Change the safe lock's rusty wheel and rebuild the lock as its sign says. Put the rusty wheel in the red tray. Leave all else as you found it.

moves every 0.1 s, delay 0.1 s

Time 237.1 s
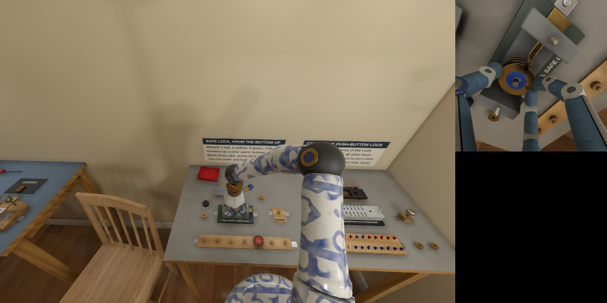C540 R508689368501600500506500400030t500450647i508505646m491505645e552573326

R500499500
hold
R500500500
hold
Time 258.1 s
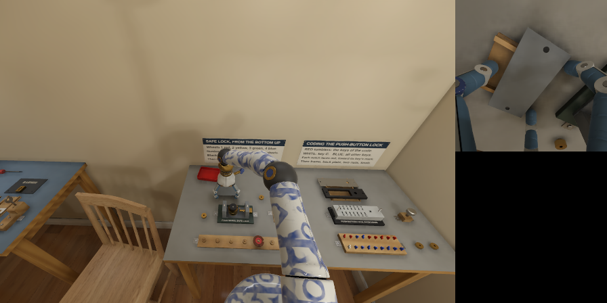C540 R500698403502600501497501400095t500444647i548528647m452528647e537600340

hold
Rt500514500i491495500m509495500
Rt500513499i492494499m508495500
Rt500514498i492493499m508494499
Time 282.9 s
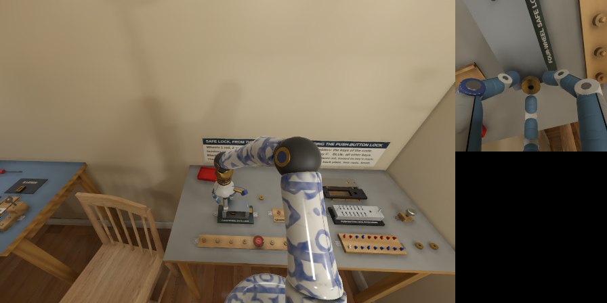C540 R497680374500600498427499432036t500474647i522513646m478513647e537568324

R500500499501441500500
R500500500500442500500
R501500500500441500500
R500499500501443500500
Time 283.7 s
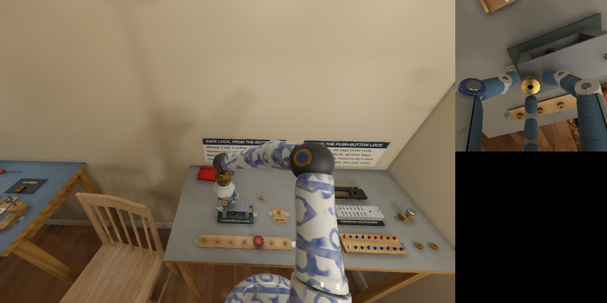C540 R497680374502600500560499420036t500474647i522513646m478513647e548575328

hold
Rt500501500i499499500m502499500
Rt500505500i496498500m504498500
Rm504498500
Rt500505500i496498500m504497500
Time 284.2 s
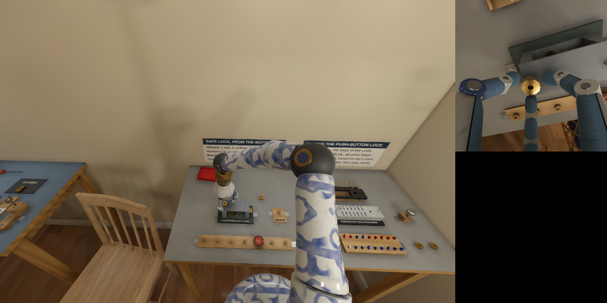C540 R497680374502600500566499425034t500475646i522513646m478512647e548575328

Rt500505500i496498500m504497500
Rt500505500i496498500m504497500
Rt500500499i496498500m501500500
Rt500499499i496497500
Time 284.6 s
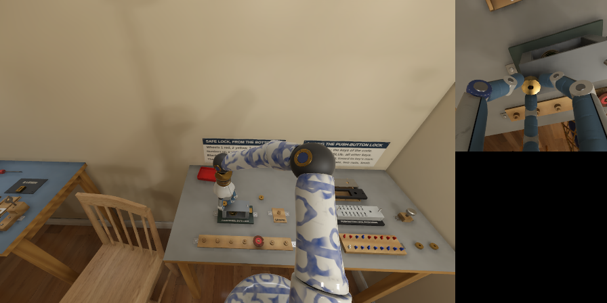C540 R497680374502600500566499425023t500481647i517510646m483510647e548575328

Rt500507497i494496497m509495496
Rt500514495i487492492m517490491
Ri486492491
R501500500500509500500t500514494i484491490m518490490
R501500500500522500500
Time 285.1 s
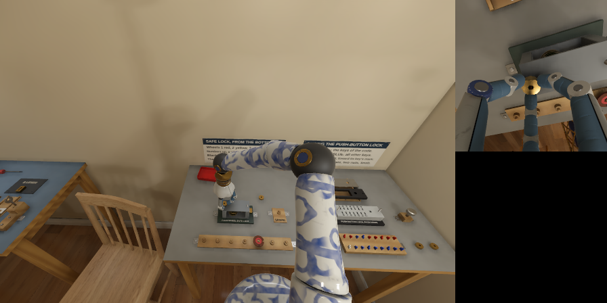C540 R497680374502600500566499425020t500482646i515509646m484509647e548575328

R501500500500538500500t500515493i483490490m519490489
R500500500499550500500t500517492i481489488m521489487
R500500500499557500500t500515493i483490490m519490489
R501500500499559500500t500516492i480489488m521489488
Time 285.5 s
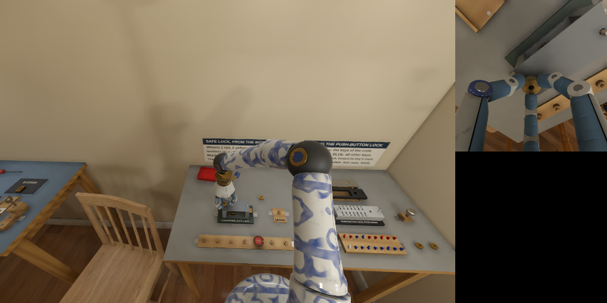C540 R497680374502600500531500405019t500483646i515509646m484509646e545572327

R501500499499559500500t500518491i478488486m522487486
R501500499499559500500t500519490i477487485m524486485
R500500499499558500500
R500500499499558499500m524487485
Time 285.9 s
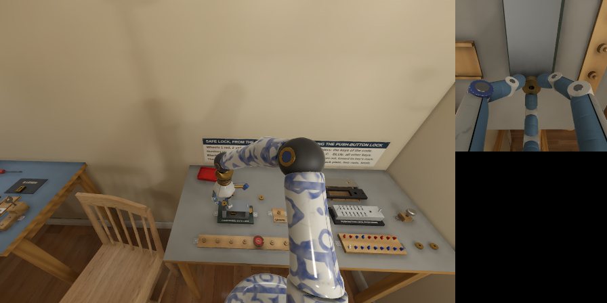C540 R497680374500600498439499421018t500483646i515509646m485509646e538568325

R500500499499558499500
R500500499500558500500
R500500499500558500500
R500500499499559500500
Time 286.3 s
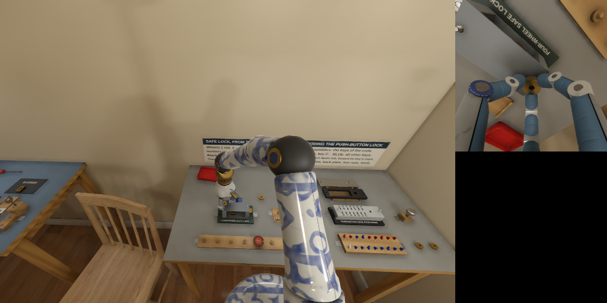C540 R497680374500600498401499484018t500483646i515509646m485509646e532565322

R500500499499558500500
R500500499500558500500i477488486
R499500500500558500500
R499500500500559500500
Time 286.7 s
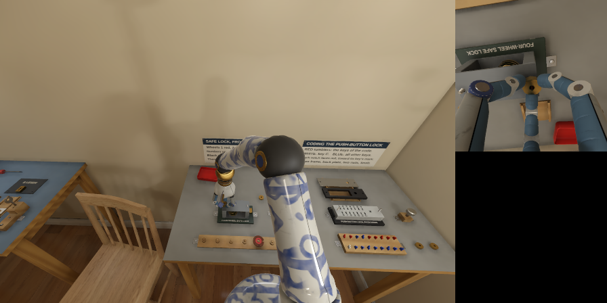C540 R497680374499600500431499572018t500484646i515509646m485510646e524563319

R499500500499559500500
R500501500499559500500
R500501500500559500500
R500500500500558500500
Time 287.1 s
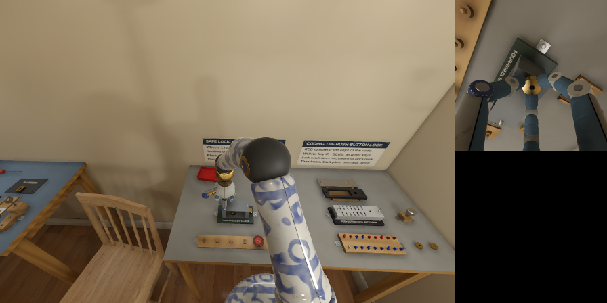C540 R497680374499600500500500600018t500483646i515509646m485509646e517563316

R500501500500559500500
R500501500500558500500
R500501500500558500500
R500501500500558499500
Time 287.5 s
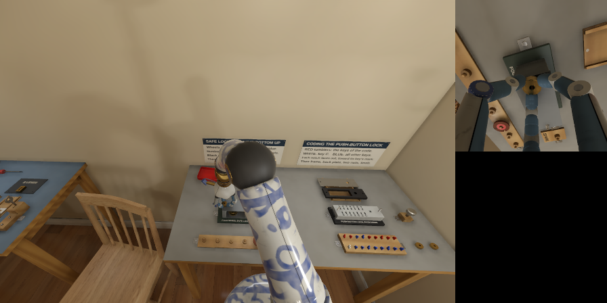C540 R497680374499600502582500557018t500483646i516509646m486509646e509563313

R501501500499558499500t501519490i476489486m523487486
R501501500499558500500
R501501500500559500500
R501501500500559499500
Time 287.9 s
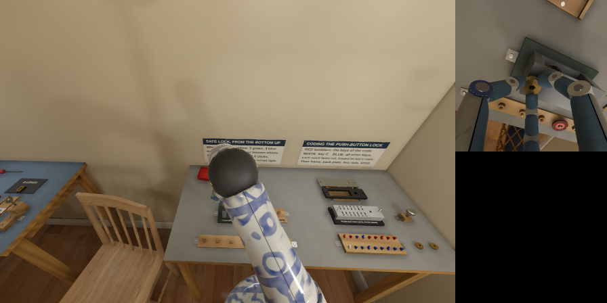C540 R497680374501600501597500475018t500483646i516509646m486509646e501565311

R502501500499558499500
R502501499499557500500
R502501499500550500500
R502501499500538499500
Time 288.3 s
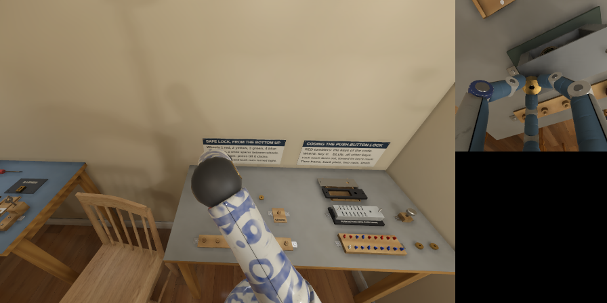C540 R497680374501600500553499415018t500483646i515509646m485509646e493569308

R502501499499521499500
R502501499499507500500
hold
hold
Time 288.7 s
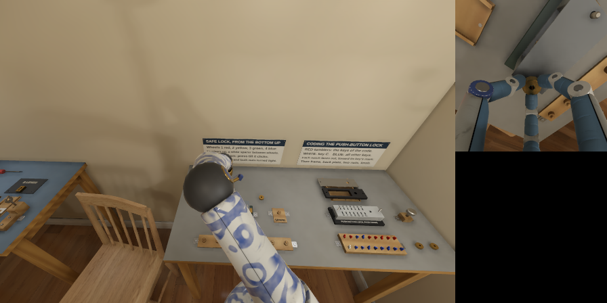C540 R497680374502600500510500400018t500484646i515509646m485509646e490571307

R500500500500500500500t501519490i476488485m524488485
hold
Rt501518490i477489486
hold
R501500499t501513493i483492491m517491490
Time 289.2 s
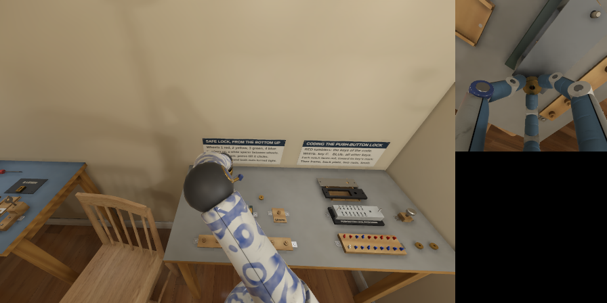C540 R497680374501600500509500400018t500484646i515510646m485510646e490571308

Rt500504498i495497498m505497498
R502501498t500499500i501500500m499500500
Rt500499500i501501500m499501500
Rt500499500i502501500m499501500
Rt500499500i502502500m499502500
Rt500495500i505503500m495503500
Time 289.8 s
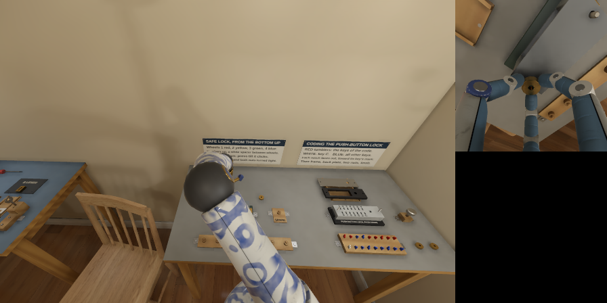C540 R497680374501600500509500400023t500481646i516510646m483510647e490570307

Rt500494499m495503499
Rt500494499
Rt500497500m498500500
Ri501500500
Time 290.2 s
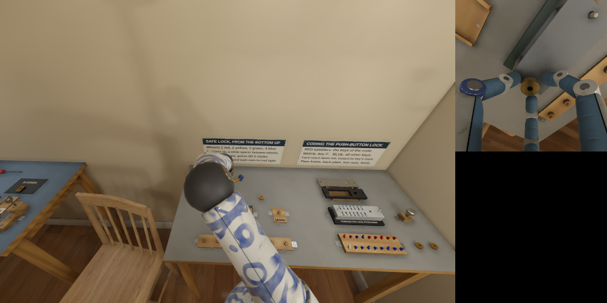C540 R497680374501600500509500400034t500475646i521513646m478513646e490571307

Rt500501501
R500499500500497500500
R500499500500487500500
R500498500500474500500
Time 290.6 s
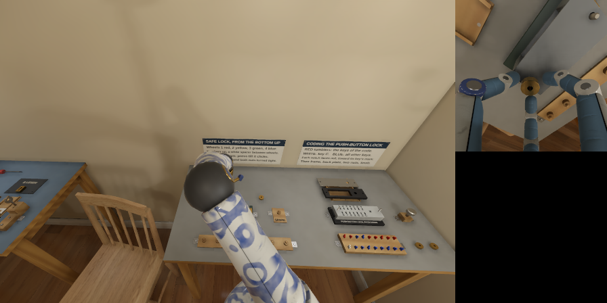C540 R497680374501600500511499401035t500474647i522513646m477513647e490570307

R500498500500458500500
R500499500500447500500
R500499500501443500500
R500499500501442500500
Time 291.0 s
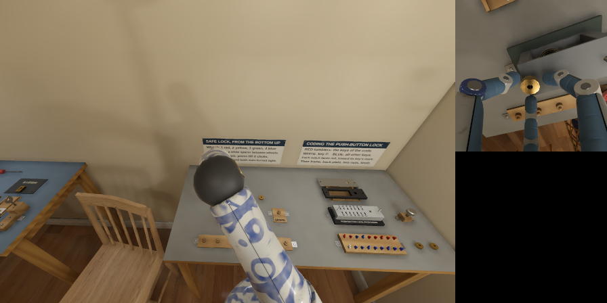C540 R497680374502600500570499428035t500475647i522513646m477513647e495568309

R500499500500441500500
R500500500500442500500
R500500500500442501500
R500499499500442501500
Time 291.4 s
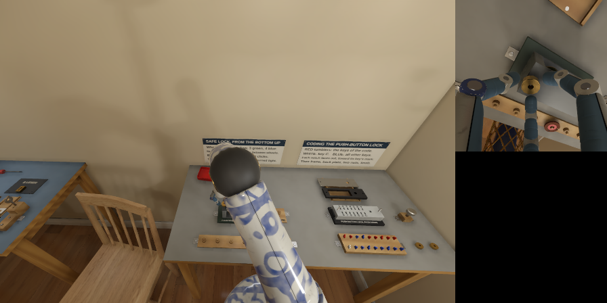C540 R497680374501600501600499507035t500475647i522513646m477513647e502564311

R501499500501441500500
R500500500501442500500
R500500500500442500500
R500499500500442500500
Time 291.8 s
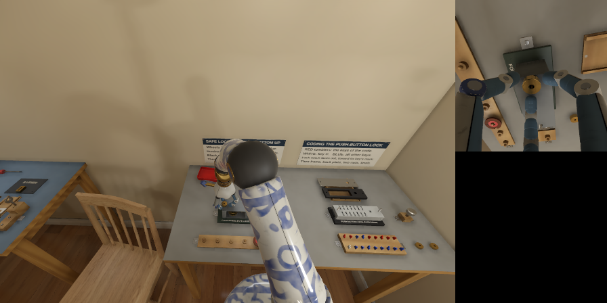C540 R497680374500600502568499574035t500475647i522513646m477513647e511562314

R500499500500442500500
R500499500500442500500
R500500500500442500500
R501500500500441500500
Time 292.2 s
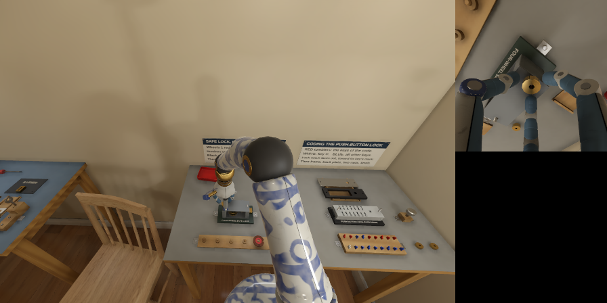C540 R497679374499600501478499598035t500475647i522513646m477513647e519562316

R500500500500442500500
R500499500500441500500
R500500501500442500500
R500500500500443500500
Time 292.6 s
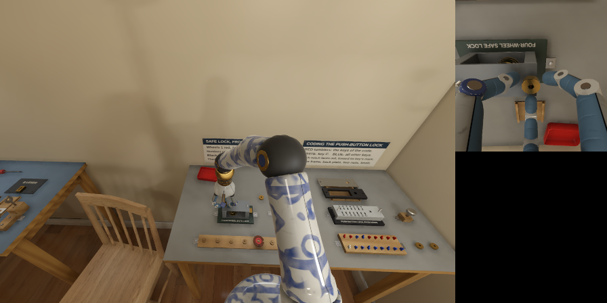C540 R497679374499600499411500546035t500475647i522513646m477513647e526563320

R500500500500443500500
R500499500500443500500
R500500500500441500500
R500500500501442501500
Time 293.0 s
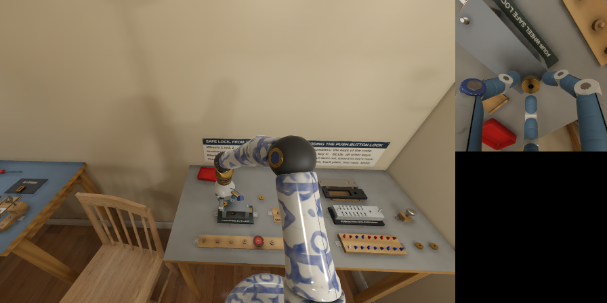C540 R497679374500600498407500463035t500475647i522513646m477513647e533566323

R500500499501442501500
R500499499500442500500
R500500500500442499500
R500500500501442500500
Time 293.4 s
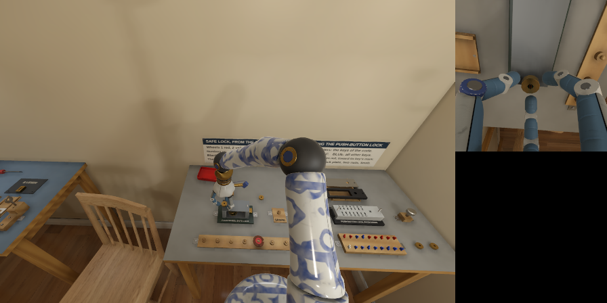C540 R497680374501600499468499405035t500475647i522513646m477513647e540569325

R501500500501442500500
R500500500500445500500
R500501500500456500500
R500502500500468500500
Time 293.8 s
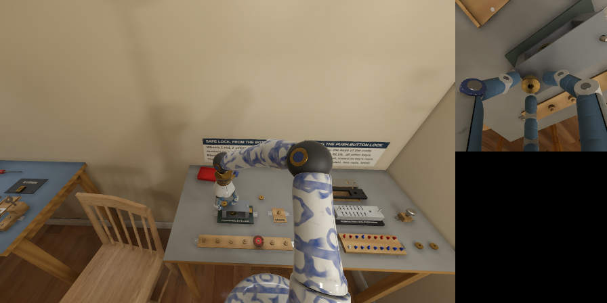C540 R497680374502600500547499412035t500475647i522513646m477513647e546573327

R500501500500483500500
hold
R500500500
hold
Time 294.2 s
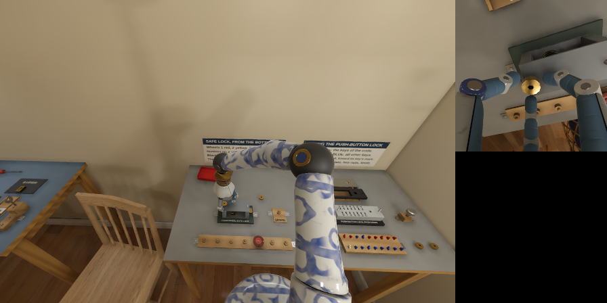C540 R497680374502600500565499424035t500475647i522513646m477513647e548575328

Rt500504500i498498500m503498500
Rt500505500i496497500m505498500
Rt500505500m505498500
Rt500505500i496498500m505497500
Rt500505500i496498500m505497500
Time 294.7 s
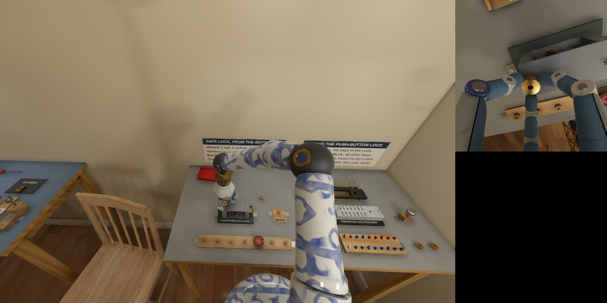C540 R497680374502600500565499424027t500479647i519511646m481511647e548575328

Rt500500499i496498500m505497500
Ri496498500m500500499
Rt500506498i495497498m506496497
Rt500515494i487492492m515491491
Rt500520491i480489487m522487486
R500500500500503500500t500516493i484491490m518489489
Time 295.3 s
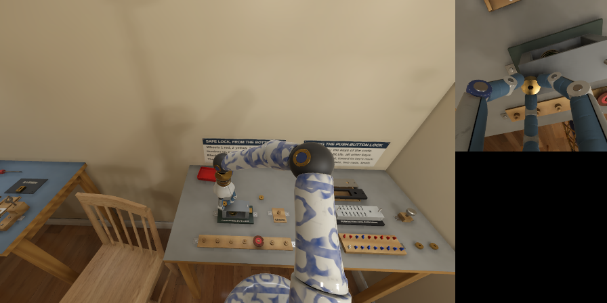C540 R497680374502600500565499424020t500482647i515509646m484509647e548575328

R500499499500513500500i485491491m518490490
R500499499500526500500
R500500499500541500500t500514493i484493491m517488490
R501500500500553500500
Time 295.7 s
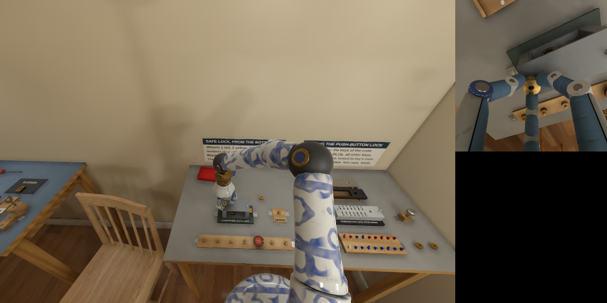C540 R497680374502600500554499416019t500483646i516507646m485510646e546574328

R501499500499557500500t500515493i481494490m517486490
R500499499499558500500t500517492i479492488m519485487
R500500499500559500500t500519490i477491486m521484485
R500500499500559500500i476490485m523483484
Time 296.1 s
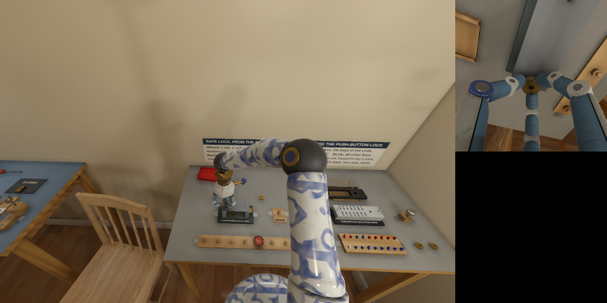C540 R497680374501600499471499404019t500483646i515507646m485510647e540570326

R500500500499559500500t500519490
R500500500499558500500
R500500500499558500500
R500500500499559500500
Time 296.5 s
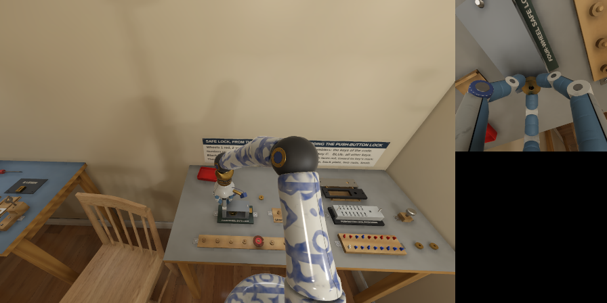C540 R497680374500600499408499460018t500483646i515507646m485510646e534566323

R500500500499559500500
R500500500500558500500
R500500500500559500500i476491485m522482484
R500500500499558500500
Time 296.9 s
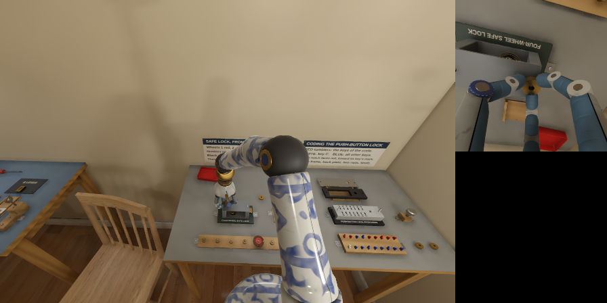C540 R497680374499600499406499534018t500483646i515507646m485510646e527564320

R500500500499558500500
R500500500499559500500i476492485
R500500500500558500500
R501500500500558500500
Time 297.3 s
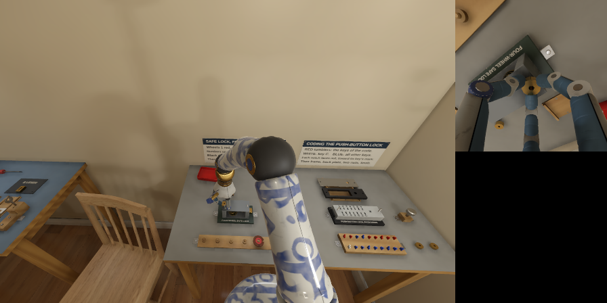C540 R497680374498600500476499597018t500483646i515508646m485509646e519563317

R501500500500559500500
R501500500499559500500
R501500499499559500500
R501500499500559500500
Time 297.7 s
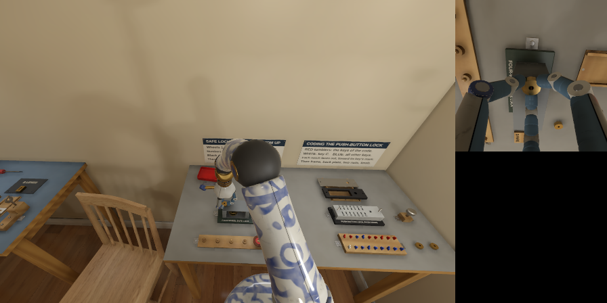C540 R497680374499600501548499588018t500483646i515508645m485509646e512563314

R501501499500559499500
R501501499500559499500
R501501499500558500500
R501501499500558500500
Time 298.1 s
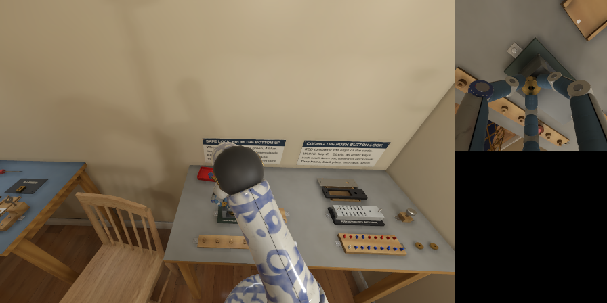C540 R497680374501600502598499520018t500483646i515508645m485509646e503564311

R501501499499558500500i476492486
R501501498499559500500
R501501498499559499500
R501501498499556499500
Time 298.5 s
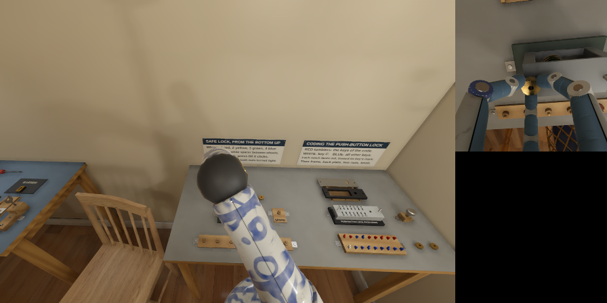C540 R497680374501600501579500439018t500483646i515508645m485509646e496567309

R500501499500546499500
R500501499500533500500
R500501499500516500500
hold
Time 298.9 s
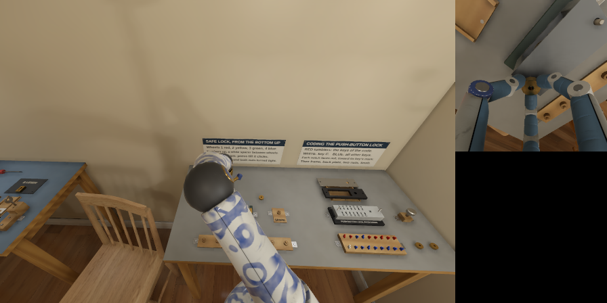C540 R497680374501600500513500401018t500483646i514508645m484509646e490571307

hold
R500501499499500500500t500514494i483494491m517487490
Rt500504499i495498498m505496498
R500500499t500499500i501500500m499500500
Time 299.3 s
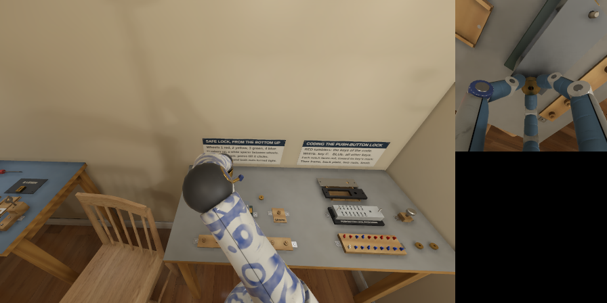C540 R497680374501600500508500400018t500483646i514508645m484509646e490571307

Rt500499500i501501500m499501500
R500501499t500499499i501501499m499501499
Rt500498499i501502499m498501499
Rt500494499i505504500m494503500
Rt500494500i506504501m495503500
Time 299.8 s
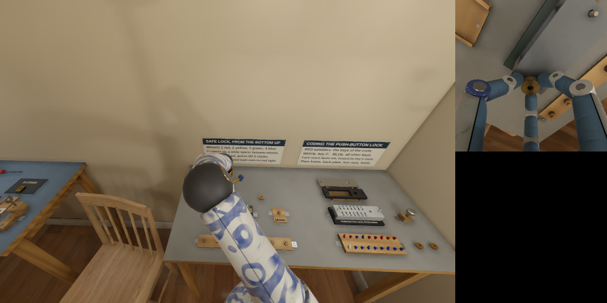C540 R497680374501600499508499400024t500479646i517509645m482510646e490571307

Ri504503501
Rt500499500i502501501m499501500
hold
hold
R500499500500497500500
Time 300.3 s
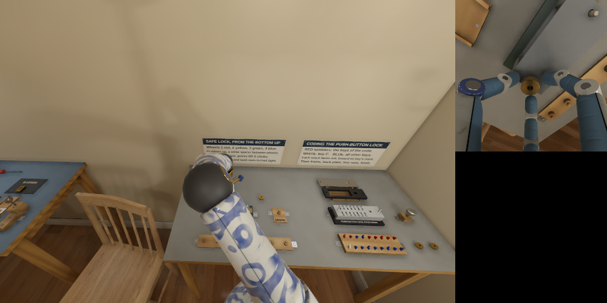C540 R497680374501600499508499400035t500474646i522513646m478513646e490571307

R500498500500487500500
R500498500500475500500
R500499500501461500500
R500499500501449500500
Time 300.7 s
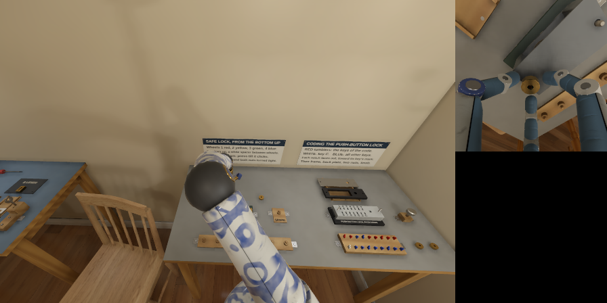C540 R497680374501600499521499402035t500474646i522513646m478513646e491570308

R501499500500445500500
R501500500500444500500
R500499500500443500500
R500499499501444500500
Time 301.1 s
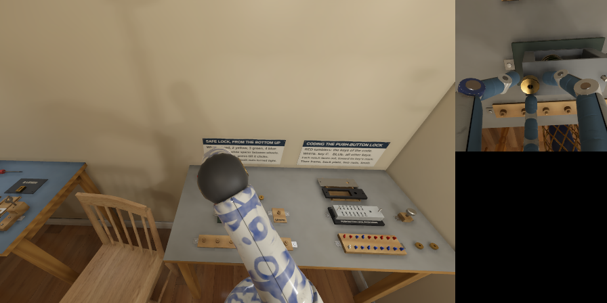C540 R497680374502600500581499441035t500474646i522513646m478513646e498566310

R500499500501444501500
R500500500500445501500
R500499500500444500500
R500499499500444500500
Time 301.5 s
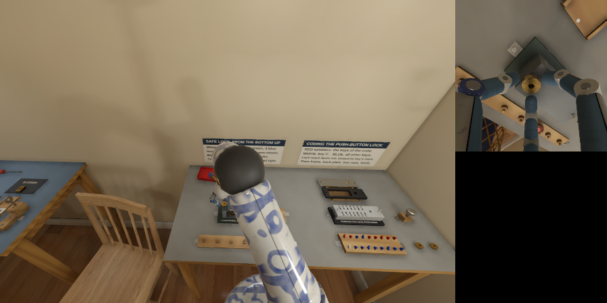C540 R497680374500600502595499530035t500474646i522513646m478513646e506563312

R500500499500443500500
R501500501500443500500
R501499501500445500500
R500499500500444500500
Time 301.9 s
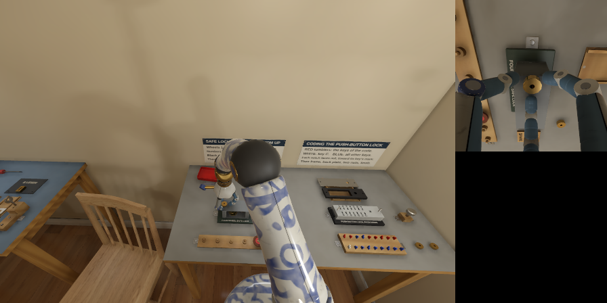C540 R497680374499600501542499591035t500474646i522513646m478513646e513562315

R500500500500445501500
R500500500500444501500
R500500500500444500500
R500499499501444500500
